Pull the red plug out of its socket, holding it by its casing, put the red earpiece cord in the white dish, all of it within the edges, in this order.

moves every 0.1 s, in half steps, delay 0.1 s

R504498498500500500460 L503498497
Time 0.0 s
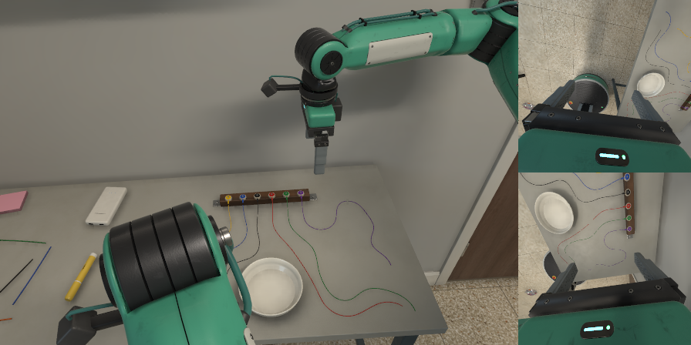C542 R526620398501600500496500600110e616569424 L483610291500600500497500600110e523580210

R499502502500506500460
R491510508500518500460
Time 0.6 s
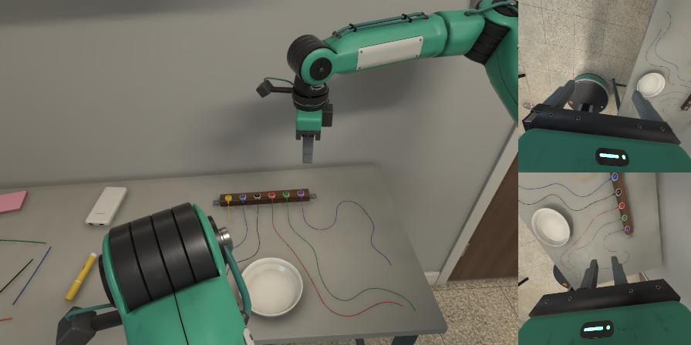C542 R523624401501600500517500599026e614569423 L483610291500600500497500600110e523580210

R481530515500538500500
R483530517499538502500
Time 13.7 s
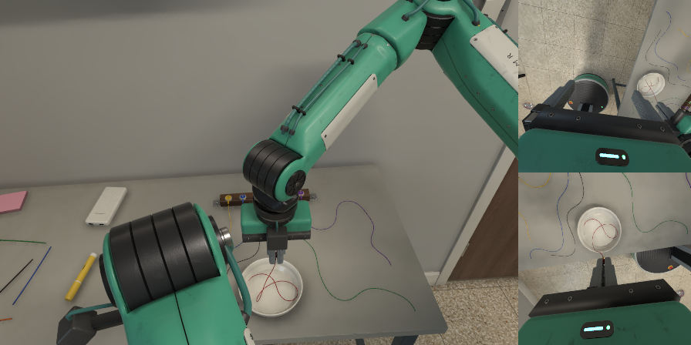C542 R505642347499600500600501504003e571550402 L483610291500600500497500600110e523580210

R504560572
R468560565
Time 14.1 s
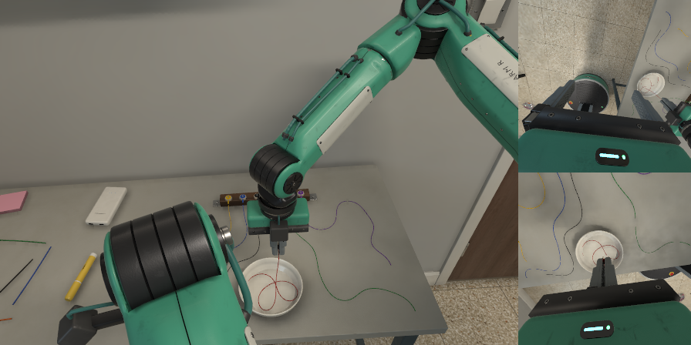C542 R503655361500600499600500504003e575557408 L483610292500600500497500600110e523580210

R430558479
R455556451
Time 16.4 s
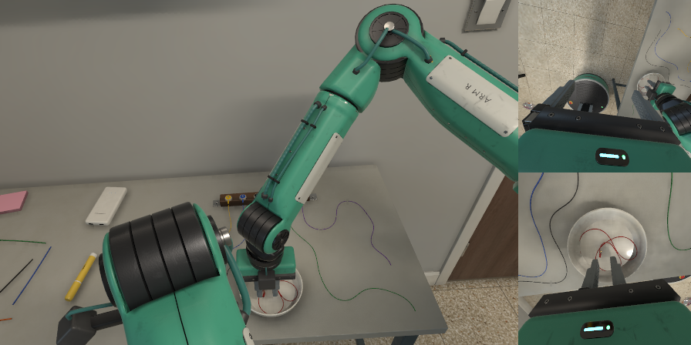C542 R499674349500600500600500504022e555561396 L483610292500600500497500600110e523580210

R503404500e537472516
R503410497
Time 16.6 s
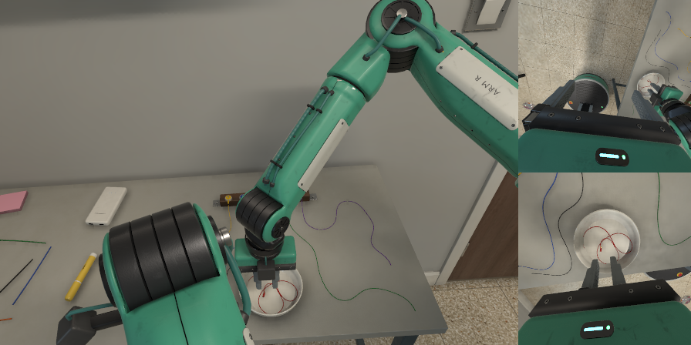C542 R499664349499600500600501504022e558558398 L483610291500600500497500600110e523580210

R503426497
R501448498
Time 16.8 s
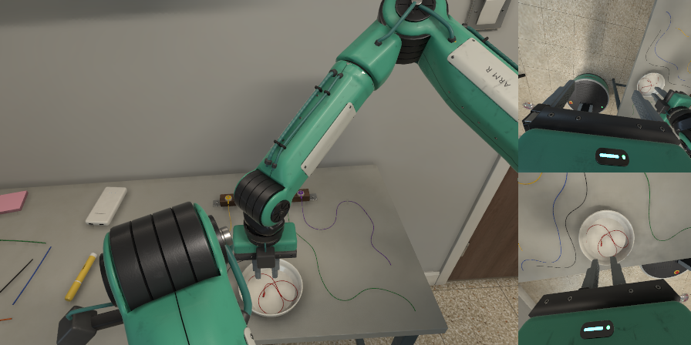C542 R499656349499600500600501504022e563555400 L483610291500600500497500600110e523580210

R501466498
hold
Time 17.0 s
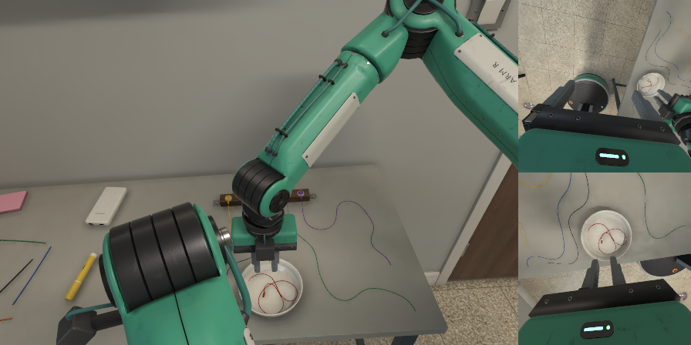C542 R499651349500600500600500504022e565553400 L483610291500600500497500600110e523580210

R501494498
hold
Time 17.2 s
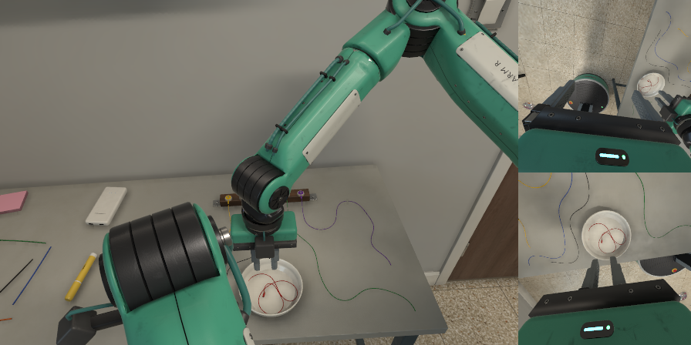C542 R499650349500600500600500504022e566552400 L483610291500600500497500600110e523580210

hold
hold
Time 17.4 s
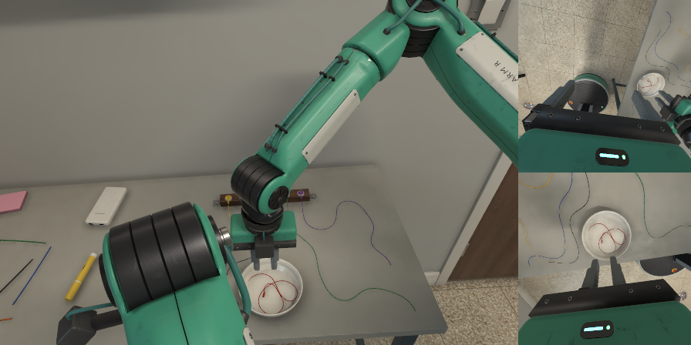C542 R499650349500600500600500504022e565552400 L483610291500600500497500600110e523580210

hold
hold
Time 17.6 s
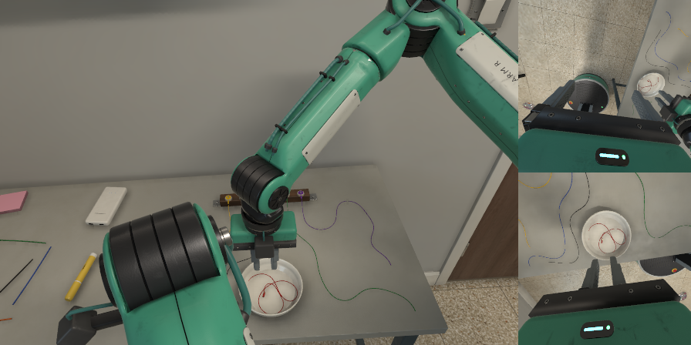C542 R499650349500600500600500504022e565552400 L483610291500600500497500600110e523580210

hold
hold
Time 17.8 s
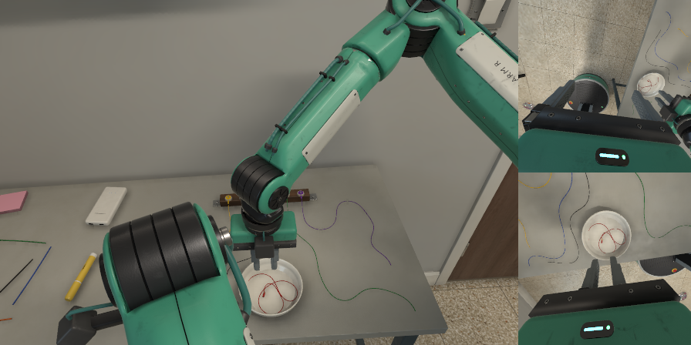C542 R499650349500600500600500504022e565552400 L483610291500600500497500600110e523580210

done
